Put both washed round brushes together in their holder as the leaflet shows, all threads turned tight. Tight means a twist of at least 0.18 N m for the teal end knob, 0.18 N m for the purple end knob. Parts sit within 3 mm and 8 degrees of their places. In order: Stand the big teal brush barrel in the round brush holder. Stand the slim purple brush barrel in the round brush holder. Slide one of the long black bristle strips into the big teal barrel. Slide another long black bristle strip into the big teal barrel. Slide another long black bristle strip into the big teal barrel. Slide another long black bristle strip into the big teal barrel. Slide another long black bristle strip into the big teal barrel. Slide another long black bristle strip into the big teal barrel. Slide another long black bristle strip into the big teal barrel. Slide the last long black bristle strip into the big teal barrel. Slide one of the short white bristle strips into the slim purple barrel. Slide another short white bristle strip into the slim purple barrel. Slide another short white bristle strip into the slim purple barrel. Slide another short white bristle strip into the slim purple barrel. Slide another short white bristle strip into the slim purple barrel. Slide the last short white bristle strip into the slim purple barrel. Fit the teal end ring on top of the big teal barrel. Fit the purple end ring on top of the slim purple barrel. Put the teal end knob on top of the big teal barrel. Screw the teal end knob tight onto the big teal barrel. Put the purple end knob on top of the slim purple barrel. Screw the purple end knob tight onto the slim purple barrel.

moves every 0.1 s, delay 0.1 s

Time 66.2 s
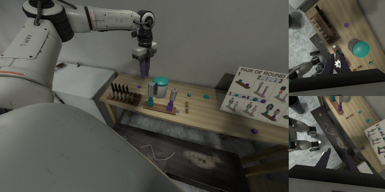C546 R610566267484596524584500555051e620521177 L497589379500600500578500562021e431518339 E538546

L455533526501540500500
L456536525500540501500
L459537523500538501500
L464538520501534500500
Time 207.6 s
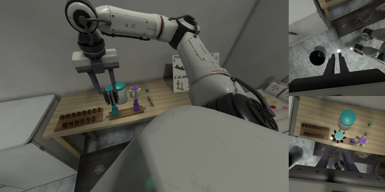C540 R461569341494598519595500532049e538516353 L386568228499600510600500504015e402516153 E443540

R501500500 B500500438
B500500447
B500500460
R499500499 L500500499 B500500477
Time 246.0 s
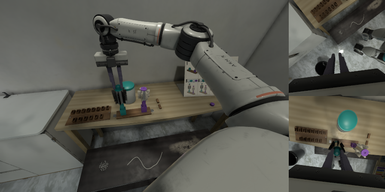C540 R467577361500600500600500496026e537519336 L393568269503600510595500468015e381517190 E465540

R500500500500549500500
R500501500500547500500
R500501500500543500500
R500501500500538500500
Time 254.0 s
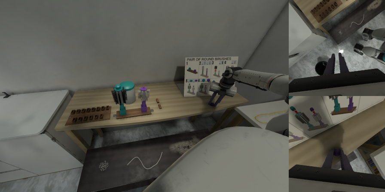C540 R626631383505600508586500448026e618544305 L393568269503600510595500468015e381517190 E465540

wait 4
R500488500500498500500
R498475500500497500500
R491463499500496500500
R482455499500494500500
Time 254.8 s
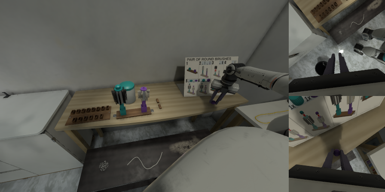C540 R625622383505599509588500452026e620544302 L393568269503600509595500468015e381517190 E465540

R468456498500494500500
R456461497499494500500
R449464497499494500500
R446465497499494500500
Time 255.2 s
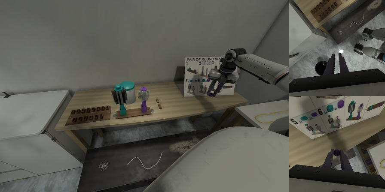C540 R607604382504599510592500460026e620544302 L393568269503600509595500468015e381517190 E465540

R446466496499494500500
R446466496499494501500
R446466497499494501500
R446466497499494500500
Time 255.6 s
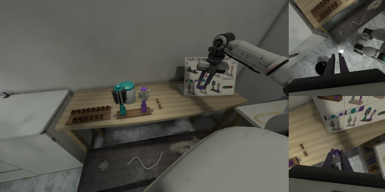C540 R584588381503599510595500468026e615540309 L393568269503600509595500468015e381517190 E465540

R447469496500494500500
R447473496500494501500e480483520
R448480497500493501500e479480519
R450487497500493500500e478484519
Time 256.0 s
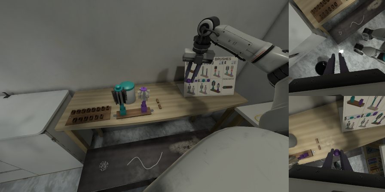C540 R561577379502599510598500478026e607532319 L393568269503600509595500468015e380517190 E465540

R452493497500494500500e477488518
R453498497499494501500e477488516
R454499498500493501500e476488515
R455500498500494501500
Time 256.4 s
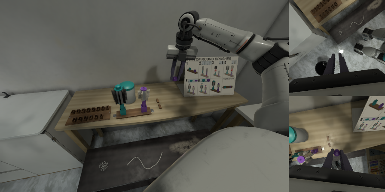C540 R540575378502599510599500487026e596526326 L393568269503600509595500468015e381516190 E465540

R455500497500494501500
R455500497500494500500
R455500497500493500500
R455500498500493501500
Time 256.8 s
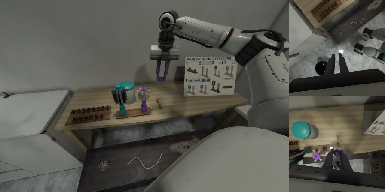C540 R520575377501600510600499497026e583523333 L393568269503600510595500468015e381516190 E465540

R455500498501494501500
R457501497501494500500
R467505498500495500500e476495505
R480508499500497501500
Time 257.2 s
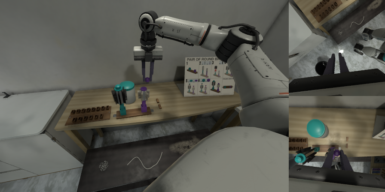C540 R503576376500600510600499506026e569520336 L393568269503600509595500468015e381517190 E465540

R491506500
hold
R500500500
hold
hold
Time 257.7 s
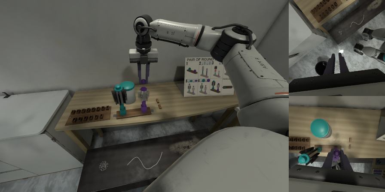C540 R500578376499599510600500507026e568521337 L393568269503600509595500468015e381517190 E465540

hold
R500500490
R501501481
R501503480
R501504483
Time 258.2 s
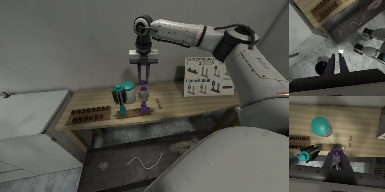C540 R500578371499599511600500507026e571521336 L393568269503600510595500468015e381517190 E465540

R500503490
hold
hold
hold
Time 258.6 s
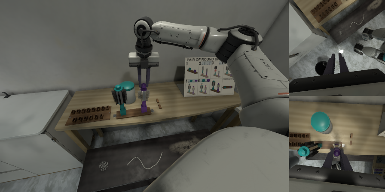C540 R501579367499599510600500507026e572521336 L393568269503600510595500468015e381517190 E465540

R500501500
R500503500
R500504500
R500503500
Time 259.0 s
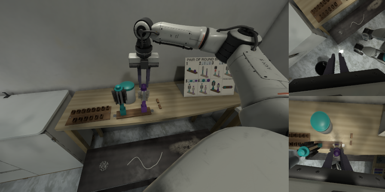C540 R500580367499599510600500507026e572522336 L393568269503600510595500468015e381517190 E465540

R500503500
R500503500
R500503500
R500502500
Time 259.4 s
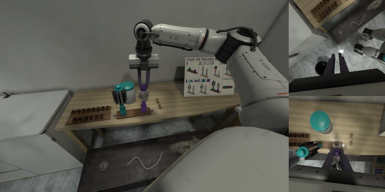C540 R500581367499599510600500507026e572522336 L393568269503600510595500468015e381517190 E465540

R500502500
hold
R500500500
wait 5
R500500500500500500513
hold
hold
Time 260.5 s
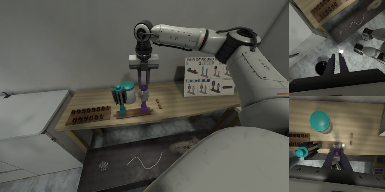C540 R500581367499599510600500507026e572522336 L393568269503600510595500468015e381517190 E465540

hold
hold
R500500500500495500500
R499500500499487500500
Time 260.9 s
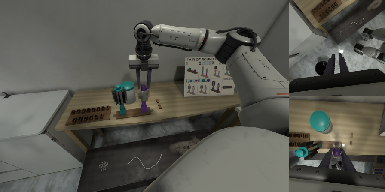C540 R500581367499599510600500510039e572522336 L393568269503600510595500468015e381517190 E465540

R499500500498477499500
R500500500498469499500
R500500499498463499500
R500500499498460499500
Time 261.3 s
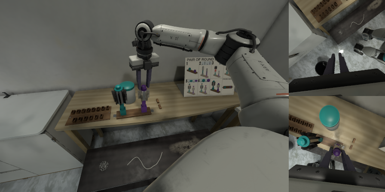C540 R500581367497600506586500551039e572524336 L393568269503600510595500468015e381517190 E465540

R499500499499459499500
R500500499499459498500
R500499500499459498500e495498501
R500499500499458498500
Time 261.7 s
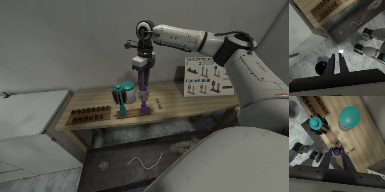C540 R500581366497600502540500592039e571525337 L393568269503600510595500468015e381517190 E465540

R501499500499460498500
R501500499500464497500
R500500500500471498500
R500500500500479499481
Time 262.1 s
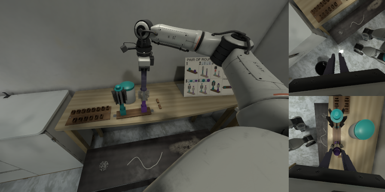C540 R500581366499600500487500599039e569525337 L393568269503600510595500468015e381517190 E465540

R500500500500489499500
hold
R500500500500499500500
R500500500500500500500
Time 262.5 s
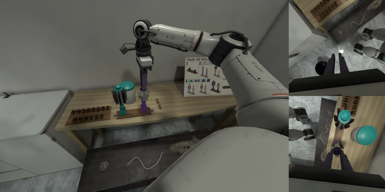C540 R500581366500600500477500597026e569525338 L393568269503600510595500468015e381517190 E465540

R500501500500511500500
R500501500500526500500
R500501500500539500490
R500501500500547500500e502494498
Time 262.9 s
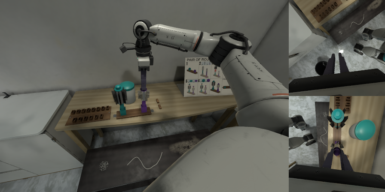C540 R500581366500600500512500599026e568525338 L393568269503600510595500468015e381517190 E465540

R500501500500551500500
R500501500500552500500
R500501500500551500500
R500501500500551500500
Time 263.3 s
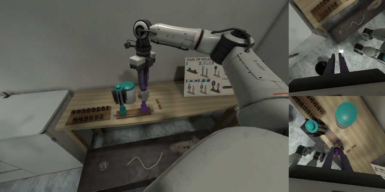C540 R500581366500600500578500563026e569523337 L393568269503600510595500468015e381517190 E465540

R500501500500552500500
R500501500500552500500
R500501500500552500500
R500501500500552500500e500495499
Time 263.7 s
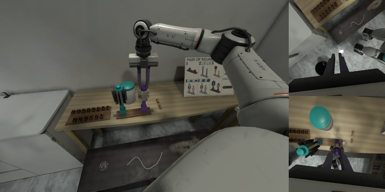C540 R500581366500600500599500490026e569523337 L393568269503600510595500468015e381517190 E465540

R500501500500552500500
R500501500500551500500
R500501500500551500500
R500501500500552500500
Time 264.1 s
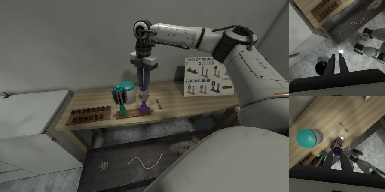C540 R500581366500600500564500423026e569521337 L393568269503600510595500468015e381517190 E465540

R500501500500549500500e499495499
R500501500500544500500
R500501500500529500500
R500501500500512500500
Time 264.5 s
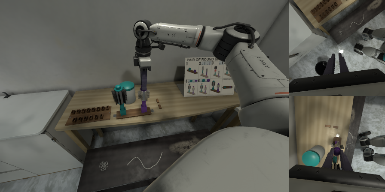C540 R500581366500600500507500400026e569520336 L393568269503600510595500468015e381517190 E465540

hold
hold
R500501500500500500510
hold
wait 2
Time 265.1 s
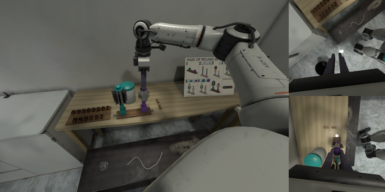C540 R500581366500600500504500400026e569520336 L393568269503600510595500468015e381517190 E465540

hold
hold
R500500500500495500500
R500500500500482500500
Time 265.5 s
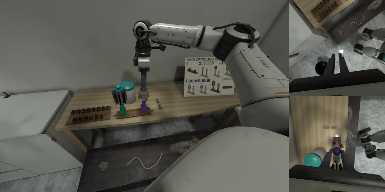C540 R500581366500600500507500400036e569520336 L393568269503600510595500468015e381517190 E465540

R500500501500468500500
R500500500500458500500
R500500500500452500500
R500500500500450500500e500500500
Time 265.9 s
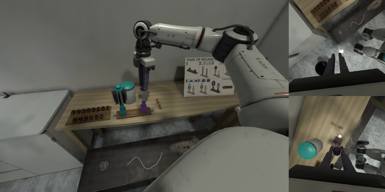C540 R500581366500600500561500421036e569521337 L393568269503600510595500468015e381517190 E465540

R500500500500450500500
R500499500500450500500
R500500500500450500500
R500500500500450500500
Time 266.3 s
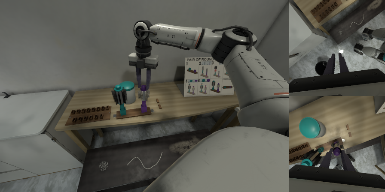C540 R500581366500600500599500485036e569522337 L393568269503600510595500468015e381517190 E465540

R500501500500450500500
R500500500500450500500
R500500500500450500500e500500500
R500500500500450500500
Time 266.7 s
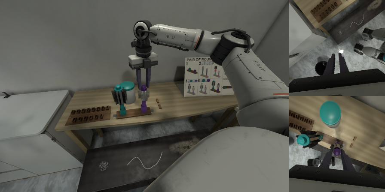C540 R501581366500600500582500557036e569523337 L393568269503600510595500468015e381517190 E465540

R500500500500450500500
R500500500500450500500
R500500500500450500500
R500500500500450500500
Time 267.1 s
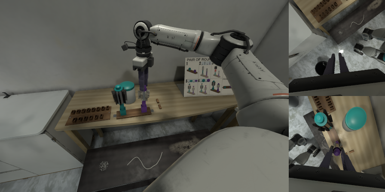C540 R500581366500600500520500598036e569525337 L393568269503600510595500468015e381517190 E465540

R500501500500450500500e500500500
R500500500500450500500
R500499500500450500500
R500500500500450500500
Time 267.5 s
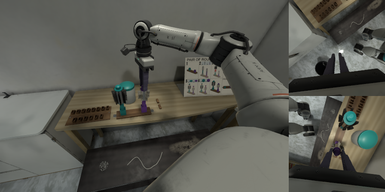C540 R501581366500600500447500585036e569526338 L393568269503600510595500468015e381517190 E465540

R500500501500449500500
R500500500500449500500
R500500500500450500500e499499500
R500501500500450499500
